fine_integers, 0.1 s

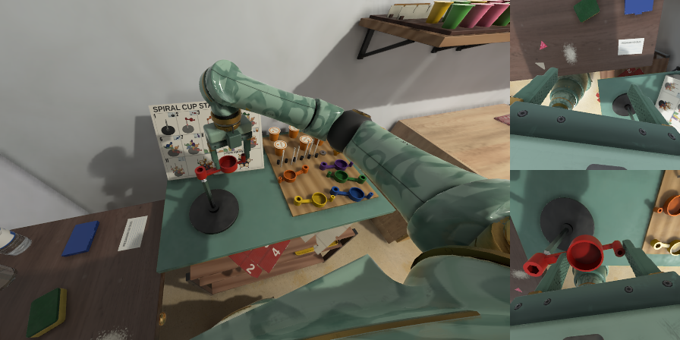R 482 -94 225, 0 0 -100, 12 -99 0, 83. L 361 387 346, 0 0 -100, 89 -45 0, 110. Base. Camera 124 -28 577, 62 -24 -75, -36 -93 0
48170,-9367,22506,-31326,-1871,39,8312,36100,38686,34646,26761,16387,9,11000,0,0,0

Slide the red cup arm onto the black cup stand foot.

48181,-9448,20859,-31320,-1852,11,7726,36099,38666,34658,26764,16388,32,11000,7,2,-2
